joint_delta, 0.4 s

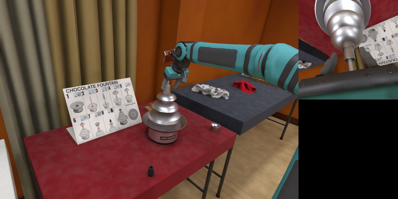R joints 0 -8 103 0 56 0, 685 0 313, 49 0 -87, 0 100 0, 63. Camera -94 521 637, 81 -43 -40, -44 -89 5

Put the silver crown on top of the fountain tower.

R573451531513525471529
